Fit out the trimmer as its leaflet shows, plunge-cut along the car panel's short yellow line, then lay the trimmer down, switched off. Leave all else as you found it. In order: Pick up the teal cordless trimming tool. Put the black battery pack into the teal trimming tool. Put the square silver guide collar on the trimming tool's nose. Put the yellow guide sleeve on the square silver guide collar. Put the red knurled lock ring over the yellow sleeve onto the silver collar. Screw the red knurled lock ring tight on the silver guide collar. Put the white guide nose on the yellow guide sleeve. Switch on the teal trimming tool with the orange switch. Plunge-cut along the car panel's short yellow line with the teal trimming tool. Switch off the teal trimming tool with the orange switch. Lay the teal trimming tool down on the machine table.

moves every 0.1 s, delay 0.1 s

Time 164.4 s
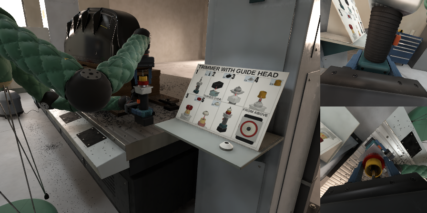C517 R476544501500600500401500485057e446524384 L480580496563500422422500437064e319581559

hold
hold
R498497500500495499500e502495500
R498497500500475500500e507480494
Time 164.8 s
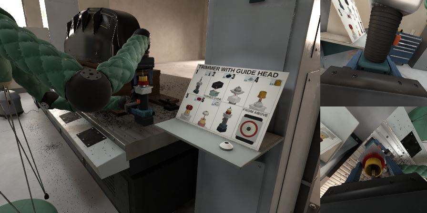C517 R476544502500600499401500485067e446524385 L480580496563500422422500437064e319581559

R499498499500455500500
R499498499500446500500
R498497500500446501500
R498498501500445501500
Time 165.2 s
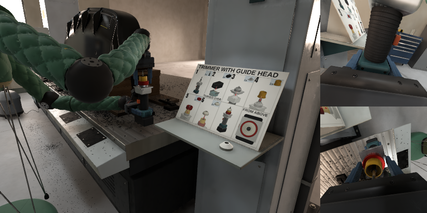C517 R476544501500600499431500428067e449515382 L480580496563500422422500437064e319581559

R499498500501444500500
R498498499500445500500
R498497500500445500500
R498497501500445500500
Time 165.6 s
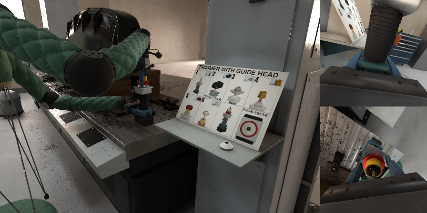C517 R476544501500600499497499400067e450512380 L480580496563500422422500437064e319581559

R498498500500446500500
R498498500500445500500
R499498500500445501500
R499498500500444501500
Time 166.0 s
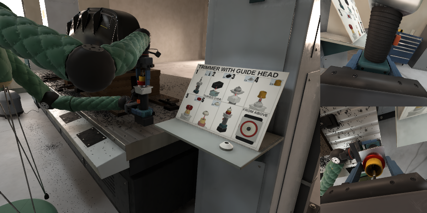C517 R476544501500600499571499429067e451508380 L480580496563500422422500437064e319581559

R498497500500445500500
R497498500500444500500
R498498500500445500500
R499498500500444500500
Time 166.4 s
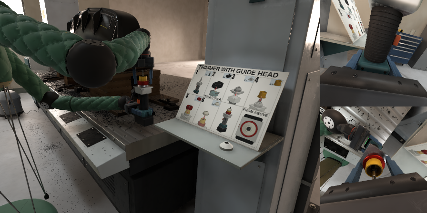C517 R476544501500600499600500505067e452506380 L480580496563500422422500437064e319581559

R499497500500444500500
R498498500500445501500
R498498500500445501500
R499498500500445500500
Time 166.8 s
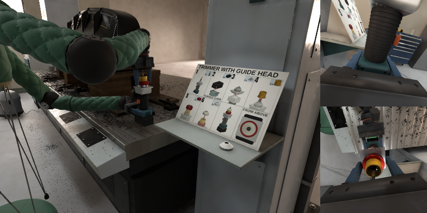C517 R476544501500600499556501583067e452502379 L480580496563500422422500437064e319581559

R498498500500444500500
R498498500500445500500
R498497500500446500500
R498498500500445500500
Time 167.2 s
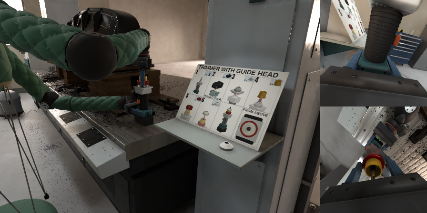C517 R476544501501600499477501597067e453500378 L480580496563500422422500437064e319581559

R498498500499444500500
R499498500499445500500
R499498500500450500500
R498498500500471500500
